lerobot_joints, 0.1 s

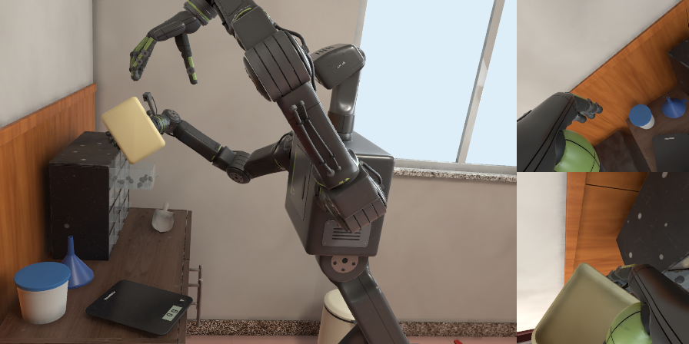R joints 40 50 -3 79 120 -71 72, 550 -315 405, 4 94 34, 83 15 -54, 96, tips 15 -21 119, 21 111 121, 4 107 123, -13 108 121, -28 104 102. L joints 142 15 -86 75 -78 101 -118, 427 20 586, 0 0 -100, -100 0 0, 96, tips 15 12 123, 21 -106 124, 4 -106 125, -13 -107 122, -28 -104 102. Torso joints 440. Camera 359 994 686, -15 -95 -29, -99 12 10
{"right_j1.pos": 39.8, "right_j2.pos": 49.5, "right_j3.pos": -3.1, "right_j4.pos": 78.8, "right_j5.pos": 119.6, "right_j6.pos": -70.5, "right_j7.pos": 72.5, "right_grip.pos": 100, "right_thumb_x.pos": 14.9, "right_thumb_y.pos": -21.3, "right_thumb_z.pos": 119.1, "right_index_x.pos": 20.6, "right_index_y.pos": 110.8, "right_index_z.pos": 121.2, "right_middle_x.pos": 3.6, "right_middle_y.pos": 107.5, "right_middle_z.pos": 123.4, "right_ring_x.pos": -12.7, "right_ring_y.pos": 107.6, "right_ring_z.pos": 121.0, "right_little_x.pos": -28.0, "right_little_y.pos": 104.4, "right_little_z.pos": 101.8, "left_j1.pos": 141.7, "left_j2.pos": 14.9, "left_j3.pos": -86.4, "left_j4.pos": 75.2, "left_j5.pos": -77.9, "left_j6.pos": 100.6, "left_j7.pos": -118.1, "left_grip.pos": 100, "left_thumb_x.pos": 15.0, "left_thumb_y.pos": 12.0, "left_thumb_z.pos": 123.1, "left_index_x.pos": 21.1, "left_index_y.pos": -105.6, "left_index_z.pos": 124.2, "left_middle_x.pos": 4.0, "left_middle_y.pos": -106.2, "left_middle_z.pos": 125.3, "left_ring_x.pos": -12.6, "left_ring_y.pos": -106.9, "left_ring_z.pos": 121.5, "left_little_x.pos": -28.2, "left_little_y.pos": -104.3, "left_little_z.pos": 102.2, "t1.pos": 440.3}

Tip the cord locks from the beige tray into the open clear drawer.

{"right_j1.pos": 39.7, "right_j2.pos": 49.4, "right_j3.pos": -2.9, "right_j4.pos": 78.6, "right_j5.pos": 120.0, "right_j6.pos": -70.5, "right_j7.pos": 72.8, "right_grip.pos": 100, "right_thumb_x.pos": 11.7, "right_thumb_y.pos": -4.7, "right_thumb_z.pos": 123.4, "right_index_x.pos": 20.5, "right_index_y.pos": 97.0, "right_index_z.pos": 125.2, "right_middle_x.pos": 4.2, "right_middle_y.pos": 100.7, "right_middle_z.pos": 124.5, "right_ring_x.pos": -11.8, "right_ring_y.pos": 96.7, "right_ring_z.pos": 123.8, "right_little_x.pos": -28.1, "right_little_y.pos": 104.4, "right_little_z.pos": 101.8, "left_j1.pos": 141.7, "left_j2.pos": 15.0, "left_j3.pos": -86.4, "left_j4.pos": 75.2, "left_j5.pos": -77.9, "left_j6.pos": 100.6, "left_j7.pos": -118.1, "left_grip.pos": 100, "left_thumb_x.pos": 15.0, "left_thumb_y.pos": 12.0, "left_thumb_z.pos": 123.1, "left_index_x.pos": 21.1, "left_index_y.pos": -105.6, "left_index_z.pos": 124.2, "left_middle_x.pos": 4.0, "left_middle_y.pos": -106.2, "left_middle_z.pos": 125.3, "left_ring_x.pos": -12.6, "left_ring_y.pos": -106.9, "left_ring_z.pos": 121.5, "left_little_x.pos": -28.2, "left_little_y.pos": -104.3, "left_little_z.pos": 102.2, "t1.pos": 440.3}
